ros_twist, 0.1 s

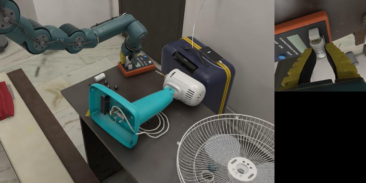R 530 132 809, 4 43 -90, -98 17 4, 19. Base. Camera -161 -921 1764, 43 60 -68, 81 -58 0

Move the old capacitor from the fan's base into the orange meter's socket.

twist: {linear: {x: 0.000, y: 0.005, z: -0.017}, angular: {x: 0.00, y: 0.00, z: 0.00}}
gripper: {position: 0.008}
cmd_vel: {linear: {x: 0.000, y: 0.000}, angular: {z: 0.00}}
